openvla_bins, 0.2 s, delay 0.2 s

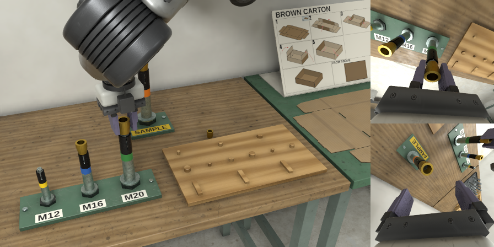R -146 -264 1089, -8 98 16, -11 15 -98, 94. L -141 3 884, 1 84 54, 90 -24 37, 30. Base. Camera 672, -1 -84 -55

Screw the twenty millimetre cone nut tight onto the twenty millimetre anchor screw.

128 128 128 128 128 128 255 128 128 128 128 128 128 109 128 128 128
